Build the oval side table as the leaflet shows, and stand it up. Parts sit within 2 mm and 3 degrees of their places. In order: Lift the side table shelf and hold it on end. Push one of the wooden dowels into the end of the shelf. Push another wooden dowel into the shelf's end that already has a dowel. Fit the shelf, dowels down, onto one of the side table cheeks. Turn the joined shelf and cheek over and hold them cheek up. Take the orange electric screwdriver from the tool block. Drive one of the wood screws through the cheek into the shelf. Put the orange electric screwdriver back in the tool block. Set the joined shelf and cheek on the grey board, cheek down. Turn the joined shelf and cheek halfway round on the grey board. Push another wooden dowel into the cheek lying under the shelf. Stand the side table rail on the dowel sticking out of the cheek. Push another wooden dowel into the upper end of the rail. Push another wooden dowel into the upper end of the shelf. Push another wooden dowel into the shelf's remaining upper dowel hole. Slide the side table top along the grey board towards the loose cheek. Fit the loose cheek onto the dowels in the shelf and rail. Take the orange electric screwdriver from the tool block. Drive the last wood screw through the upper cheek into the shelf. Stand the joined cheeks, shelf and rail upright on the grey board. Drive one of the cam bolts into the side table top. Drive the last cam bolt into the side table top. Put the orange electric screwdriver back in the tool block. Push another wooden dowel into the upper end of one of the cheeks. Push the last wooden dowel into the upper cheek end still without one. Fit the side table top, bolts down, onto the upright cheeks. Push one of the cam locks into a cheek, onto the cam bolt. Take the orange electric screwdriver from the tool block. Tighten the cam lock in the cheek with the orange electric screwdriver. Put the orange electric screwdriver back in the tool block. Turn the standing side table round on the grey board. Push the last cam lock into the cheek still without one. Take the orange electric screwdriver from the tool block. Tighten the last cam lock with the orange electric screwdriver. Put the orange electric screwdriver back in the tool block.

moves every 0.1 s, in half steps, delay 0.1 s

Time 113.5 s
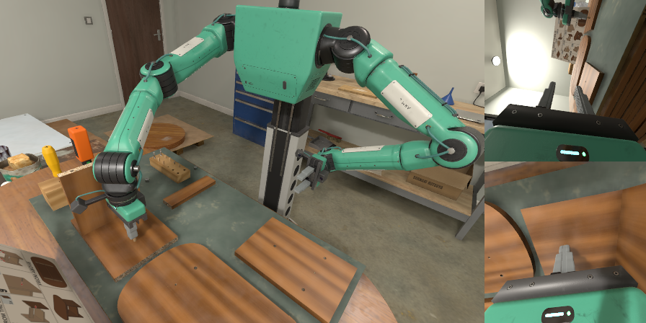C532 R433637366500600499424500565000e436555455 L550617406434500425500600500040e640568391

hold
hold
R500530506
hold
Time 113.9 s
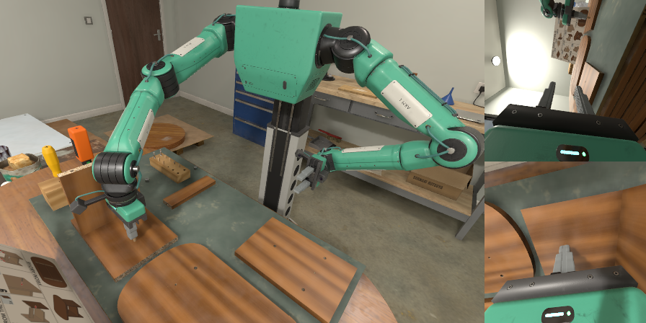C532 R433637366500600500424500565000e436555455 L549617406434500425500600500040e640569391

hold
R500508506
R501490509500500500500
R507478523494500506500
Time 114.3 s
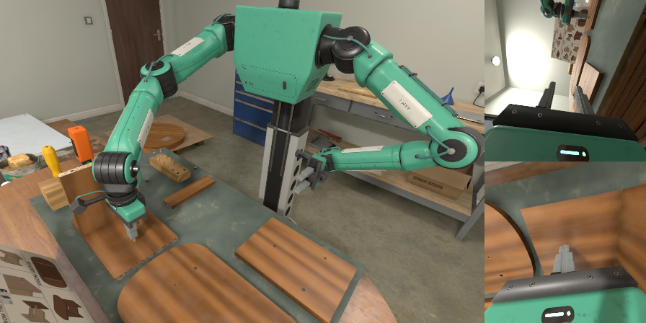C532 R433636366500600500424500565000e434555456 L549618405434500425500600500040e640569391

R518470543486500512500
R526476563481500515500
R533490575477500518500
R537498581474500521500
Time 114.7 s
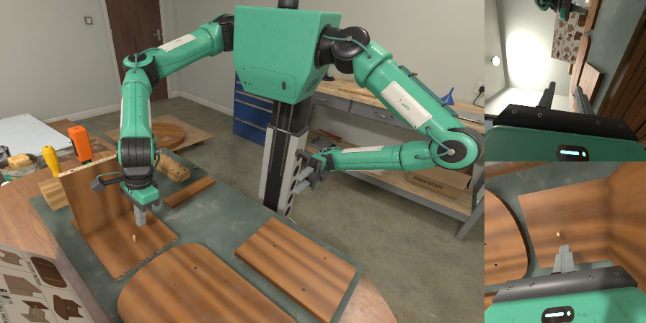C532 R438632378488598486424500565000e415551470 L549617406434500425500600500040e640569391

R540498580474500521500
R536494572477500520500
R527492555482500515500e479492525
R516494535489500509535
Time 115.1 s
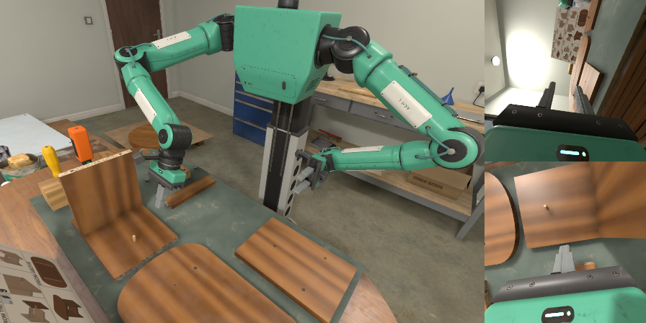C532 R446631393474591468424501565000e407549479 L549617406434500425500600500040e640568391

R507498517
R501500509499500502540
R500498506499500502539
R506498514497500503500
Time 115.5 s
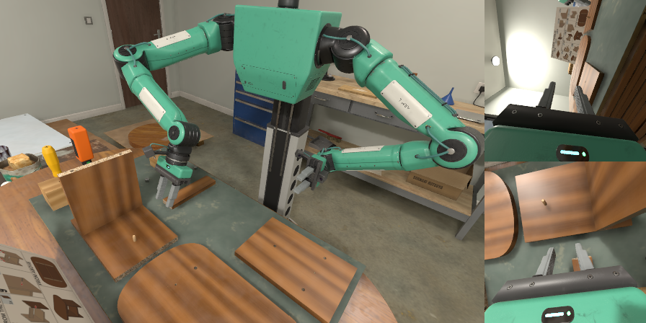C532 R447631395472590467424500565062e406549480 L549617405434500425500600500040e640568391

R513496531491500508500
R522496551485502514500
R532500571477502520500
R538504579474500523500e500530515
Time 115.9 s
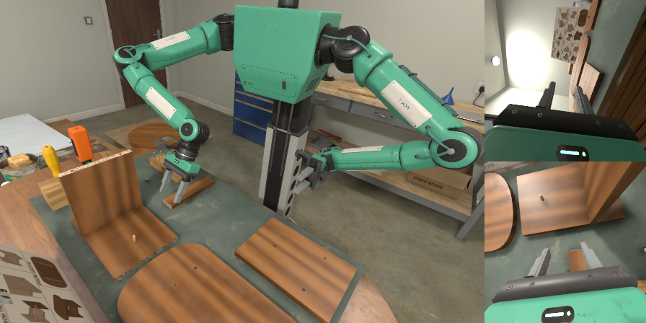C532 R452631405463583458425500566062e405552484 L549617405434500425500600500040e640568391

R536508572477500520500e506532508
R532512563480500517500e515514486
R529514555482500515500e530462438
R523514545485500514500e546434410
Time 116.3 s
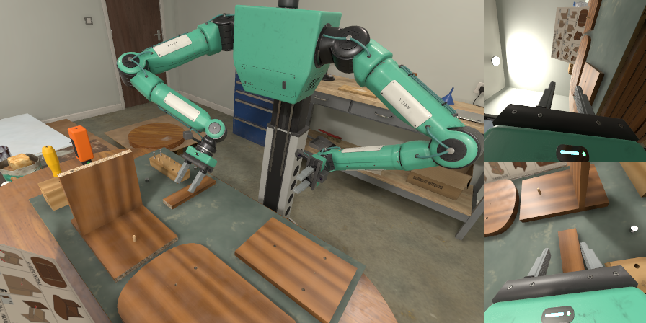C532 R460634420452567444424501565062e408552479 L549617406434500424500600500040e640568391

R513508531491500510500e545444426
Re524474466
R498500508499502502500
hold
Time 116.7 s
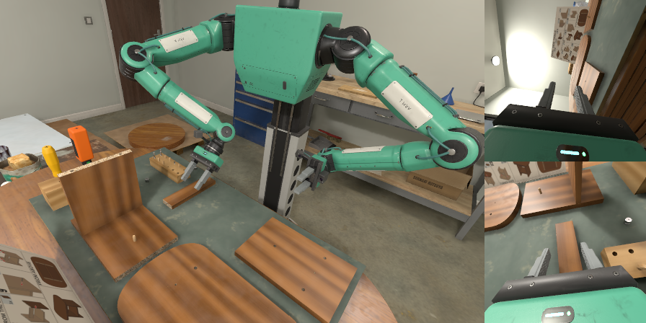C532 R461635423450564442424500565062e414546470 L549617405434500425500600500040e640568391

hold
R497516501e513494485
R495532503499498502500e525494474
R495536503e525496474
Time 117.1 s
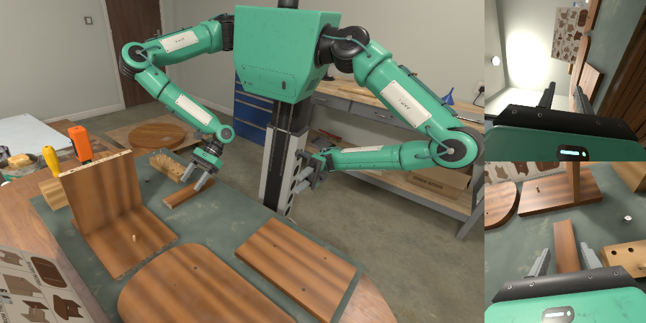C532 R460639423450563441424500565062e416545467 L549617405434500425500600500040e640568391

R497532503500500500460e521500479
R499518502500500500460
R499504504500500500460
R499504504500500500490
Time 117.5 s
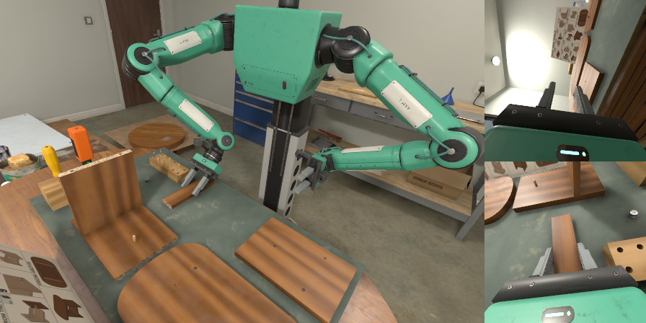C532 R460643423450563441424500565049e420545464 L549617406434500425500600500040e640568391

R499500504502500501490
R499484504502500501490
R497462501504496501500
R492442487513484512500e497432489
R486436472524472524500e512404475
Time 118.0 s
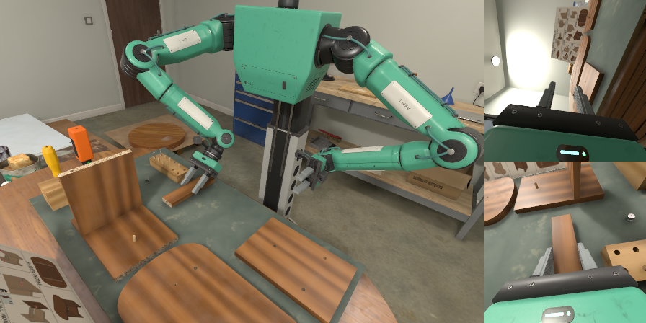C532 R459636422450564441420493560049e419537463 L549617405434500425500600500040e640568391

R484446464532462531500
R483458461535458534500e518422485 Le499500497
R481468460535456534500e497454503
R481472462535456534500e482478515
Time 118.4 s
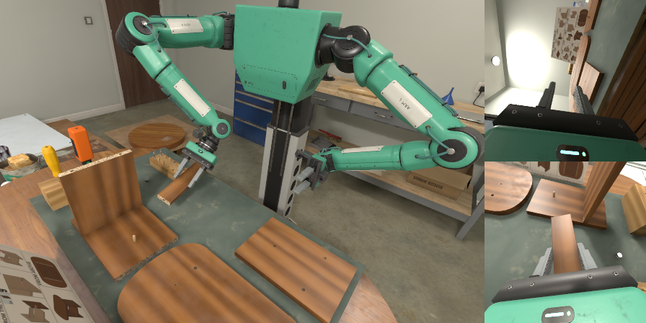C532 R456627414451566443413464533049e421521460 L550617405434500425500600500040e640568391

R478474464533456534500e476492522
R479474462533456534500e479498521
R481474460535454534500e488486513
R482474458535454534500e491482510
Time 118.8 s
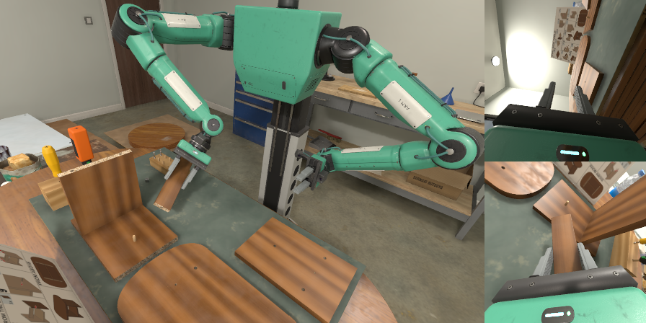C532 R451621404452569445424436486049e417518464 L549617405434500425500600500040e640568391

R483476461533452534500e493488508
R481476462533452534500e493486508
R481474462533454534500e502482501
R481476462533452534500e502484501
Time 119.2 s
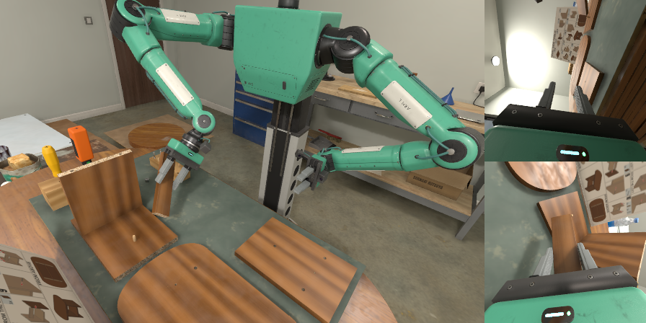C532 R447616396454570446450429450049e416514465 L549617405434500425500600500040e640568391

R481474460534452532500e499490502
R481474460534452532500e494496506
R481474462532452531500e497498503
R481476462532450531500e500500500
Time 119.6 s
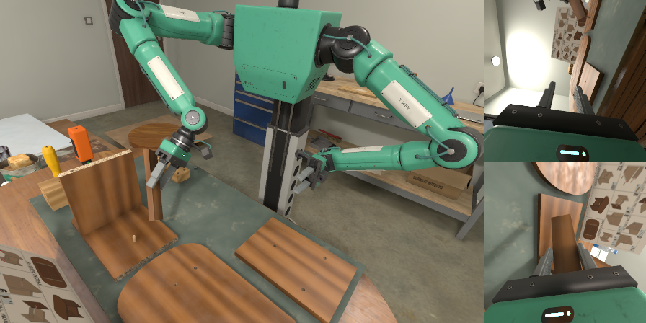C532 R443611386455573448491439422049e416512466 L549617405434500425500600500040e640568391

R481476460532450531500e508488494
R482478463532450531500e511492491
R481480462532450531500e506502494
R481488462532450531500e509506490
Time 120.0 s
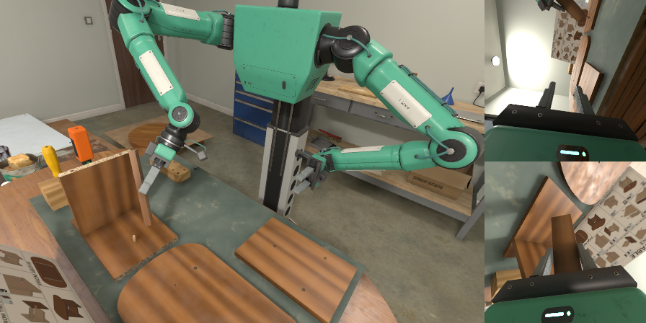C532 R439607377457575450535463414049e417511465 L549617405434500425500600500040e640568391

R481502462530452531500e510516488
R484516465529454528500e514530481
R488522473522462522500e513524485
R491520482515474513500e507526490
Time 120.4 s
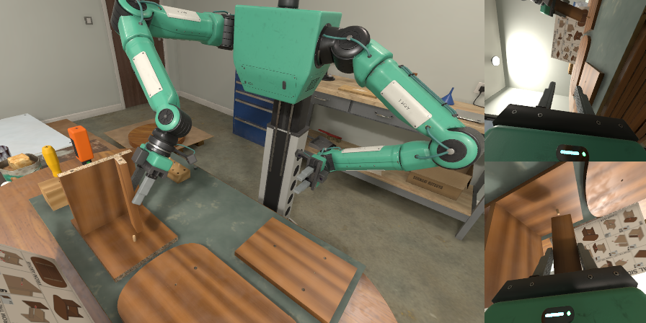C532 R435609368457577452568493427049e420515462 L549617405434500425500600500040e640568391

R495512494508486507500e501522496
hold
R499496504499500502500
hold
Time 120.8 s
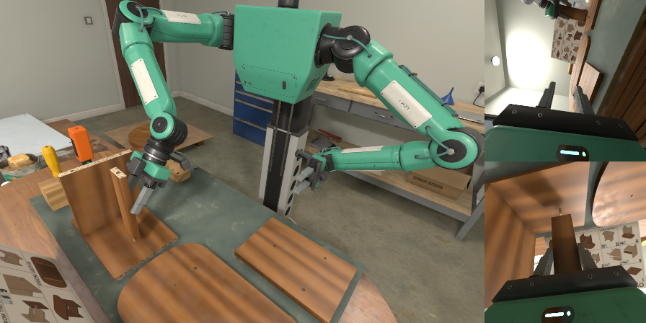C532 R434611366458577452575500434049e420517462 L549617405434500425500600500040e640568391

R501498503
R499506502497500501500
R498512499496498501500
R499508502
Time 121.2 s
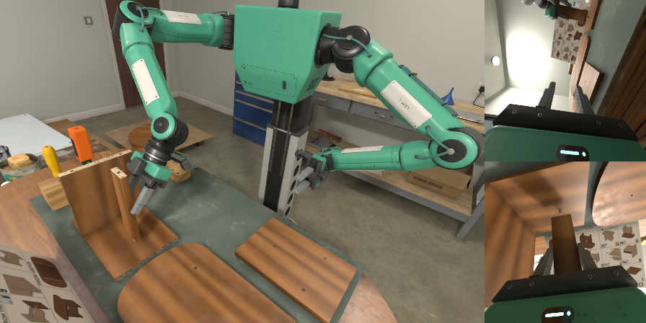C532 R434612366457576451575500434049e420518461 L549617405434500425500600500040e640568391

hold
R501498503
hold
hold
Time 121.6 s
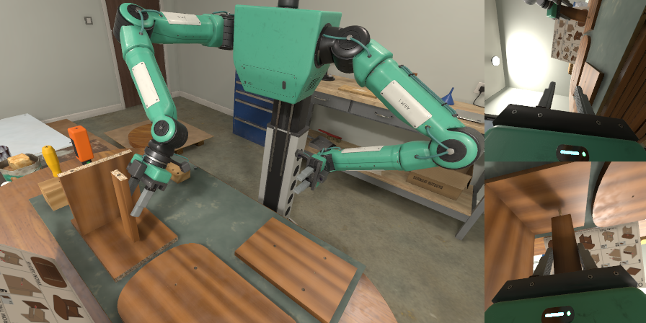C532 R434613366458576451575499434049e420519461 L549617405434500425500600500040e640568391

hold
R499492508
R501488511501500498500
hold
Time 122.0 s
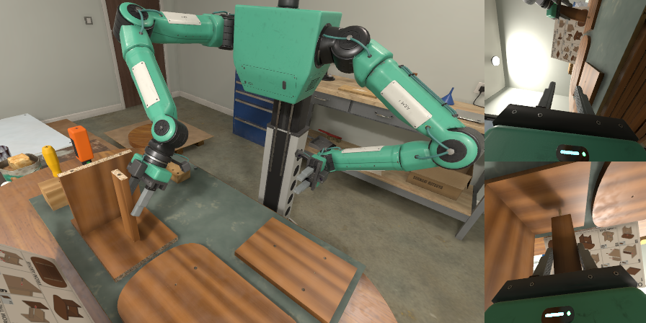C532 R434612367458576451575499434049e419518462 L549617405434500425500600500040e640568391

hold
hold
R501500503500496500500
R501500503500492500500
R499502504500494500500
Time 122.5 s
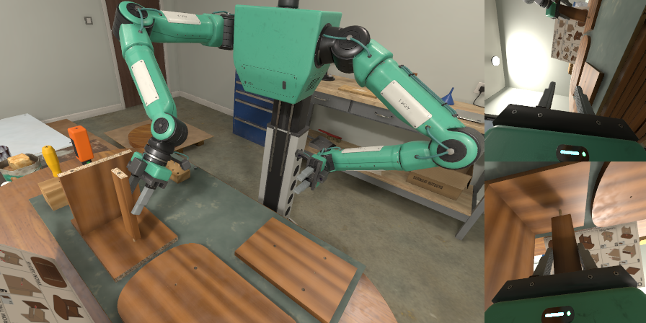C532 R434612367459577450577499436049e419518462 L549617405434500425500600500040e640568391

R499504504
R499508504
R499512504
R501514504
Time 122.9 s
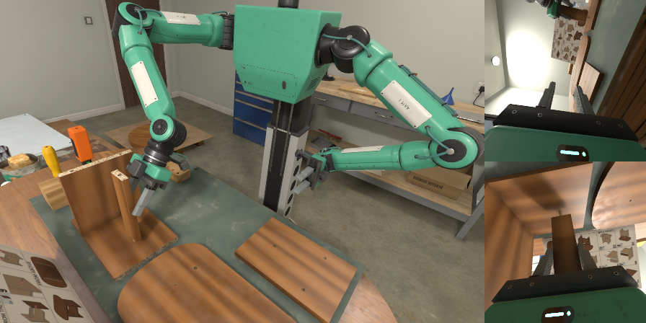C532 R434614367460577450578499437049e419519462 L549617405434500425500600500040e640568391

R501514503
R499516502
R499520502
R499524502
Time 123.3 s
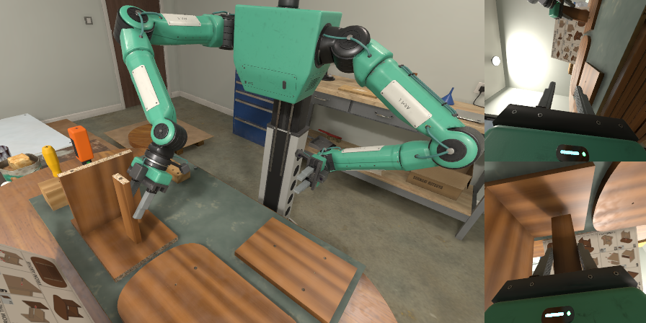C532 R434616367460577450578499437049e419521462 L549617406434500425500600500040e640568391

R501528503e498532499
R501530503e494540506
R499530502e494540506
R499528504
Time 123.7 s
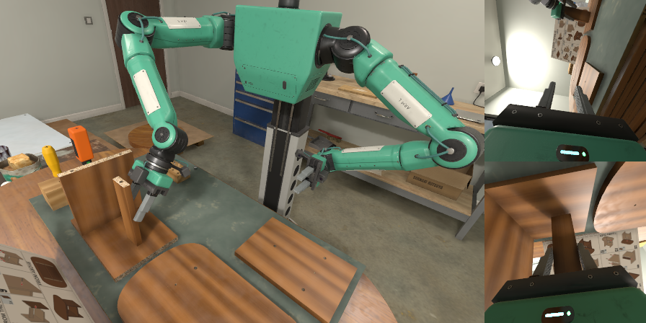C532 R434618367459576449577500437049e418526462 L549617406434500425500600500040e640568391

hold
hold
hold
R501522503503502497500
R501518503504504495500
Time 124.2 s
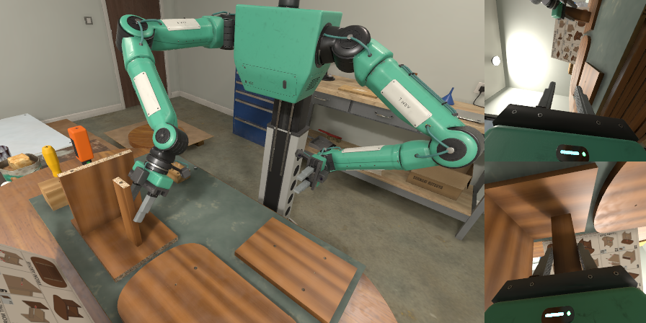C532 R434619367459575449578500437049e418527463 L549617406434500425500600500040e640568391

R501514503504506495500
R501512504503508497500
R501510504
hold
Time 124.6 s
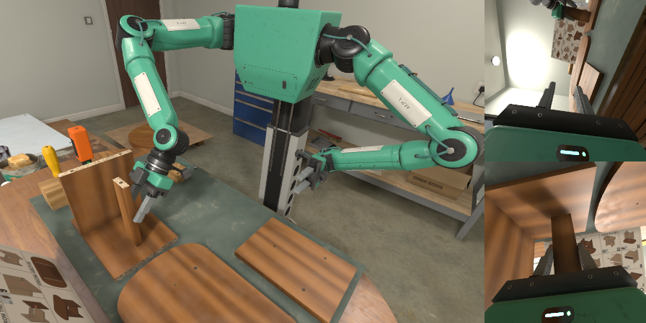C532 R434619367457575451575500434049e419527462 L549617405434500425500600500040e640568391

hold
R501506504
R501504503503500497519
R501502503
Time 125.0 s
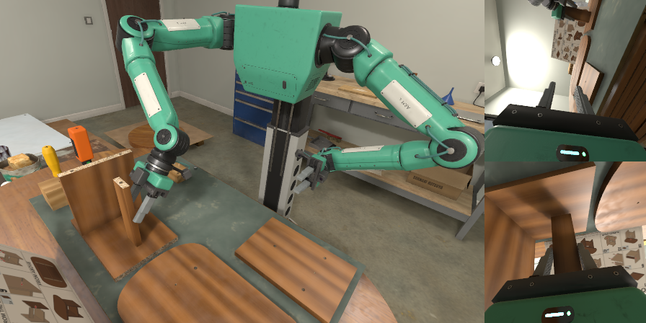C532 R434619367457576451575500434055e419526462 L549617405434500425500600500040e640568391

hold
hold
R502494507
R508482515
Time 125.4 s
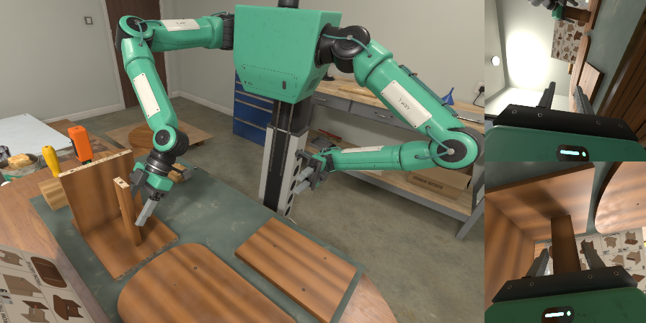C532 R434619366458577452575500434068e419526462 L549617405434500425500600500040e640568391

R515464524
R524446537501500498500
R526434550503500497500
R517424560508500494500
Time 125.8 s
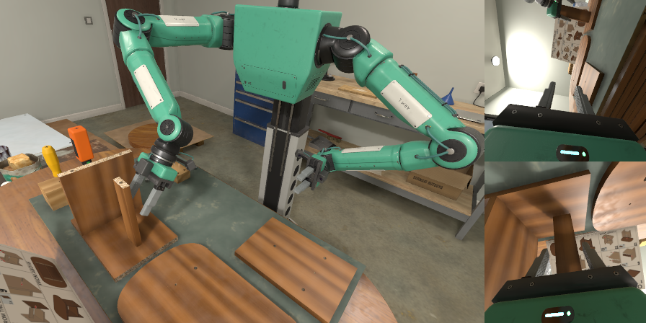C532 R439609374459578452575499434068e415518466 L549617405434500425500600500040e640568391

R508420568511500491500
R504422573514500488500
R504432579517500486500
R505454590518500485500
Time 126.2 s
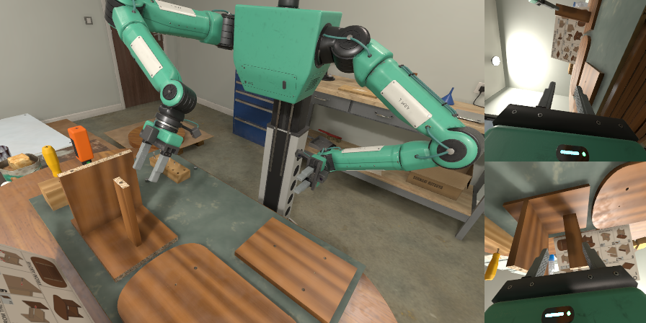C532 R441594387464584459575499434068e407505477 L549617406434500425500600500040e640568391

R506482599519500485500e467474557
R505512590517500486500e473494544
R504532573514500488479
R503538556511500491500
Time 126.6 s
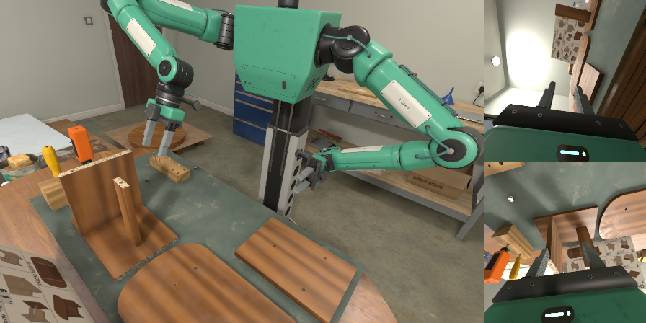C532 R442592406473592470575500434068e401503487 L549617406434500425500600500040e640568391

R502532540508500494460
R504530535506500494473
R504530533506500494500
R503538543508500494500
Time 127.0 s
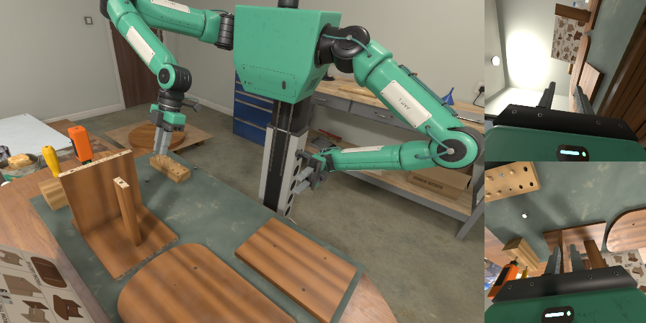C532 R442600414479595475575500434020e398506490 L549617405434500425500600500040e640568391

R503548556509498492500
R503560568512498489500
R505566577514500488500e484536524
R507566584515500486500e485534527
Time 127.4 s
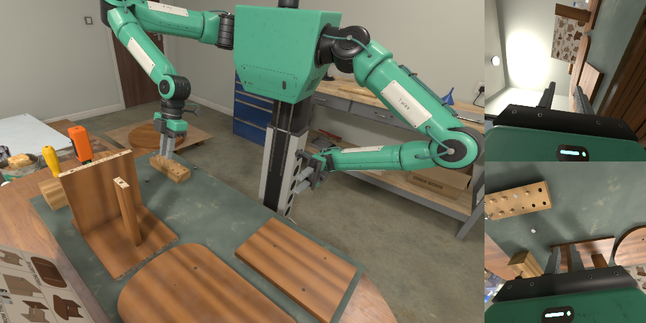C532 R443612427485597483576500435020e395513496 L549617406434500425500600500040e640568391

R508562587515500486500
R509556585515500486500e480552544
R505552582515500486500e479560552
R505540564512498489500e484542543
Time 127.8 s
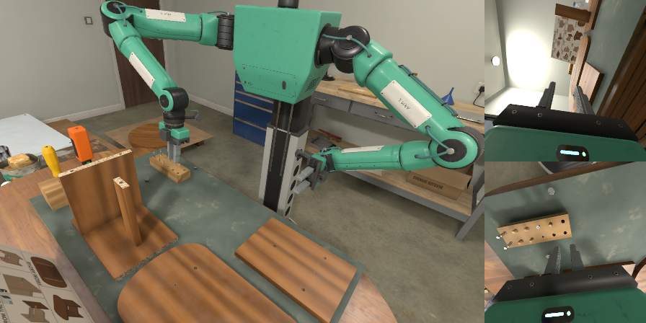C532 R445627447497600496576500435020e390524506 L549617406434500425500600500040e640568391

R503526543509498492500
R503512522
R502502507
hold
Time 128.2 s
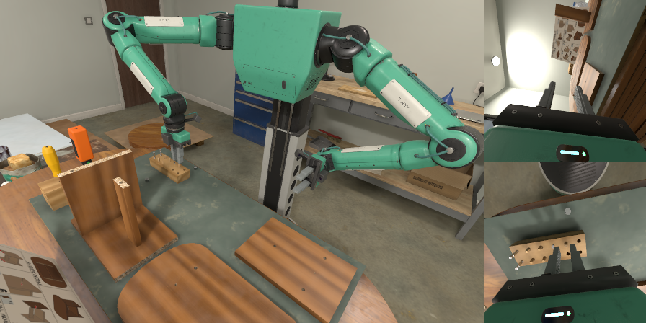C532 R445631453500600500576500435020e389527509 L549617406434500425500600500040e640568391

R499498502
hold
hold
R504510501500502500500
R506520500
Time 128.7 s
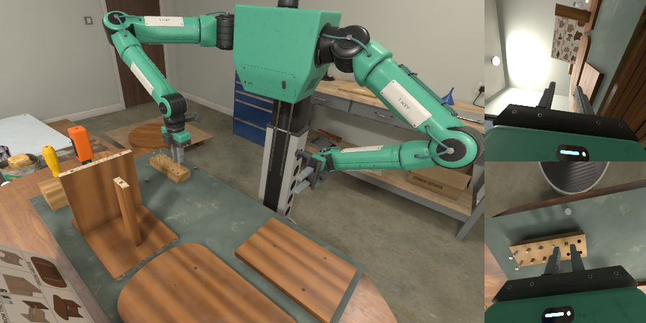C532 R445632453500600500576500435020e389527508 L549617406434500425500600500040e640568391

R504524501
R501520503
R501510503
R501502503
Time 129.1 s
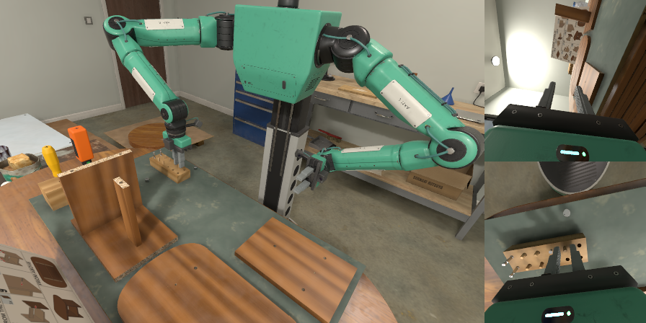C532 R446636453500600500576500435020e390530507 L549617406434500425500600500040e640568391

hold
R501500503500500500480
hold
hold
R499498502
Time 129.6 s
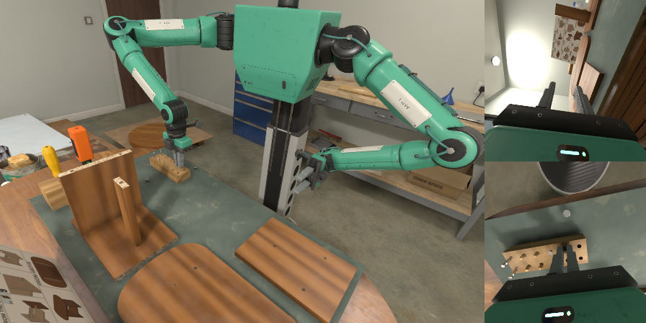C532 R446636453500600500576500435006e390530507 L549617406434500425500600500040e640568391

R499488502
R499470502
R500452494
R497442476
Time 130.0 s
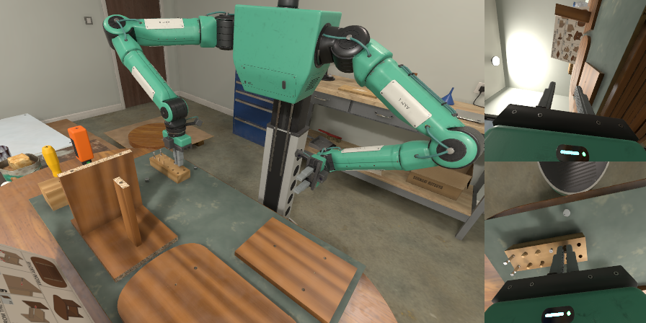C532 R446632452500600500576500435006e389527508 L549617406434500425500600500040e640568391

R494442452
R489444429
R489448417e516466455
R488448412
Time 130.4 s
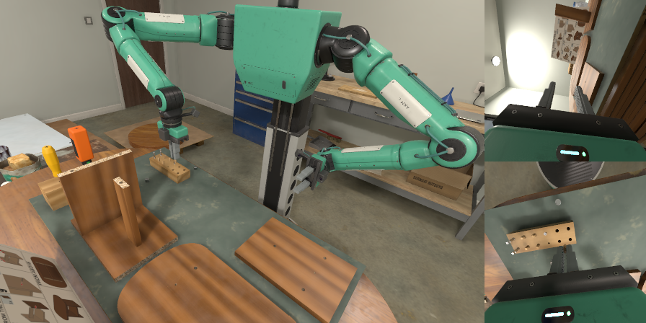C532 R444619440500600500576500435006e391520502 L549617406434500424500600500040e640568391

R487448414
R489448417
R487448416
R487448416
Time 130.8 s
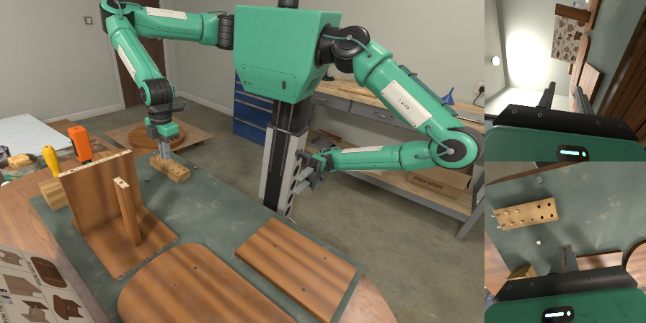C532 R441608420500600500576500435006e396515492 L549617405434500425500600500040e640568391

R487448416
R487448416
R487448416
R487448416e542486442
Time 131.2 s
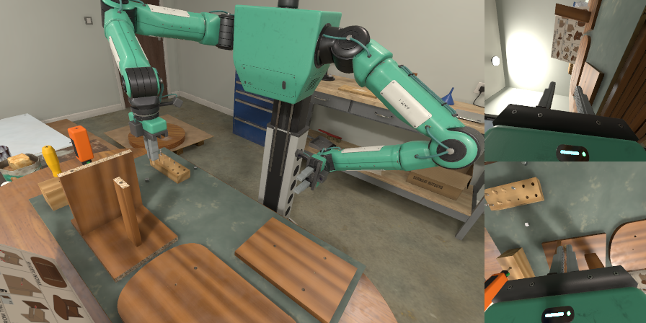C532 R438597401500600500576500435006e403513481 L549617405434500424500600500040e640568391

R487448414
R486448412
R487456416
R486464418
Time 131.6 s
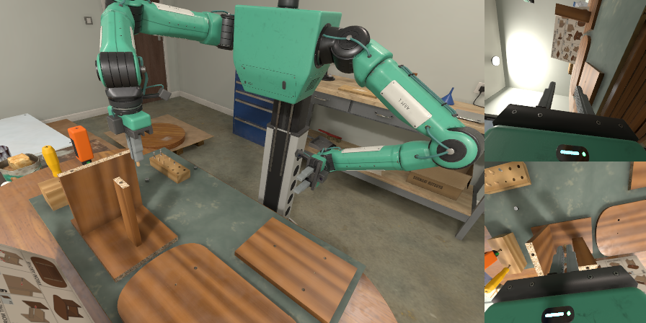C532 R436585381500600500576500435006e413511468 L549617405434500424500600500040e640568391

R489476429
R492490447
R493498468
hold
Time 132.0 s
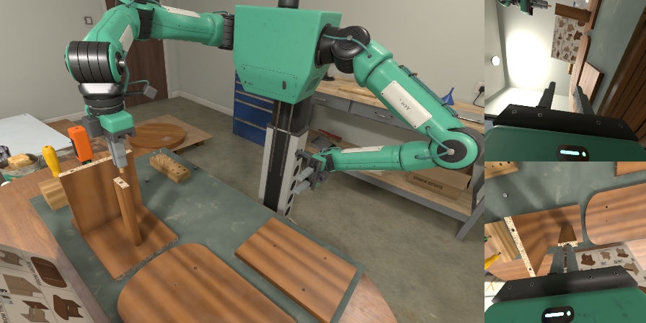C532 R434582366500600500576500435006e424514459 L549617405434500424500600500040e640568391

hold
hold
hold
hold
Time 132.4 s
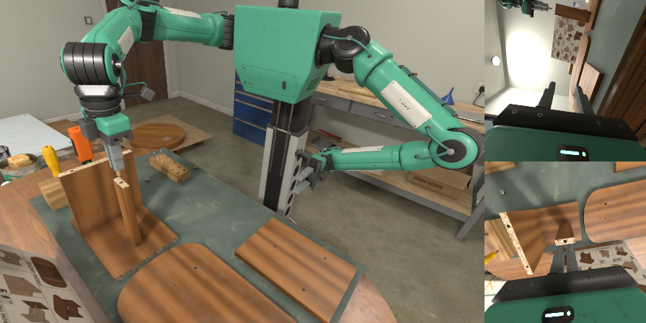C532 R433581366500600500576500435006e424514459 L549617406434500425500600500040e640568391

R503504505
R504510508
R502516507
R501520504
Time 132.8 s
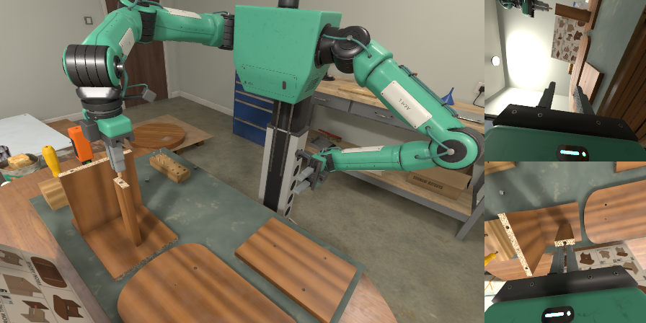C532 R434583366500600500576500435006e423515459 L549617405434500425500600500040e640568391

R497518501
R496514499
R497514501
R501514504
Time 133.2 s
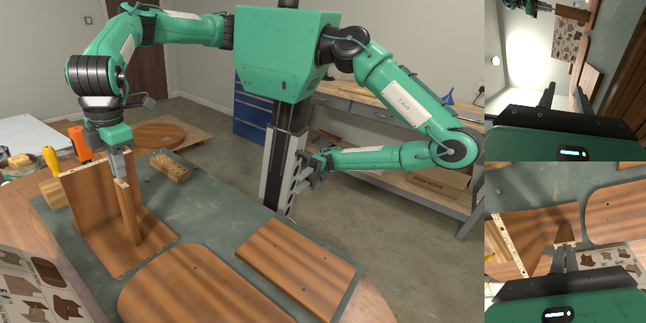C532 R433587366500600500576500435006e424518458 L549617405434500425500600500040e640568391

R501510503500500500500
hold
R501506503
hold
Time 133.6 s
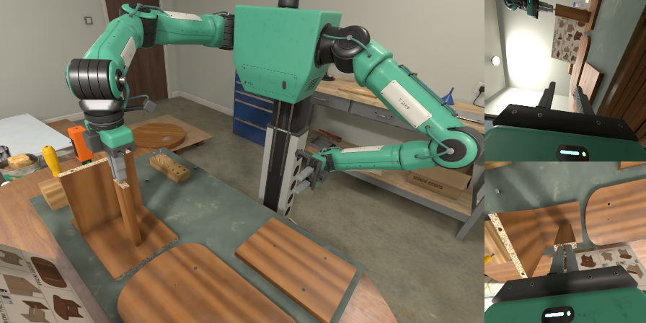C532 R433588366500600500576501435006e424518458 L549617406434500425500600500040e640568391

hold
hold
R501502504500500500510
R501502503500500500508
